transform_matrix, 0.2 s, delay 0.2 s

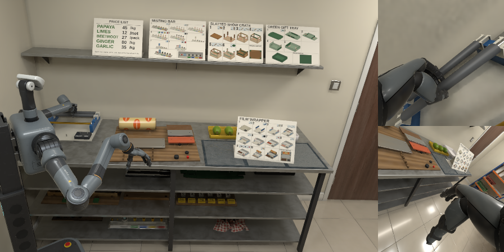R 490 -303 187, 0 -1 -100, 100 -1 0, 96, tips 17 -13 122, 29 106 123, 6 107 125, -18 107 121. L 470 769 92, 10 14 -99, -58 -80 -17, 22, tips 17 -26 123, 25 -64 124, 6 -64 124, -14 -63 121. Base. Camera -168 -1588 1131, 56 71 -43, 80 -59 6
right matrix: 0.009 1.000 -0.002 0.490 1.000 -0.009 -0.005 -0.303 -0.005 -0.002 -1.000 0.187; gripper: 0.096; thumb: 0.017 -0.013 0.122; index: 0.029 0.106 0.123; middle: 0.006 0.107 0.125; ring: -0.018 0.107 0.121
left matrix: 0.812 -0.576 0.095 0.470 -0.584 -0.799 0.140 0.769 -0.004 -0.169 -0.986 0.092; gripper: 0.022; thumb: 0.017 -0.026 0.123; index: 0.025 -0.064 0.124; middle: 0.006 -0.064 0.124; ring: -0.014 -0.063 0.121
base: 0.000 0.000 0.000

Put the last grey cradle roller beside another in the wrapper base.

right matrix: 0.009 1.000 -0.002 0.489 1.000 -0.009 -0.005 -0.304 -0.005 -0.002 -1.000 0.187
left matrix: 0.812 -0.576 0.096 0.469 -0.584 -0.800 0.140 0.769 -0.004 -0.169 -0.986 0.090; gripper: 0.007; thumb: 0.019 -0.059 0.111; index: 0.024 -0.047 0.118; middle: 0.006 -0.053 0.120; ring: -0.013 -0.056 0.118
